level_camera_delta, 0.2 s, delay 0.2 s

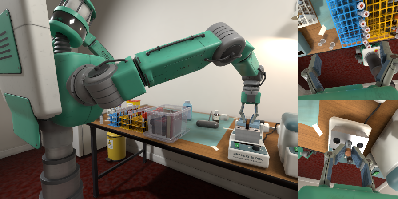R 463 194 705, -2 100 -3, 88 1 -48, 15. L -246 151 1142, 0 100 0, 81 0 -59, 116. Base. Camera 1099, 0 14 99, 100 -1 0

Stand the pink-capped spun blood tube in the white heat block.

R500501500499500500517 L500500500 B500500500
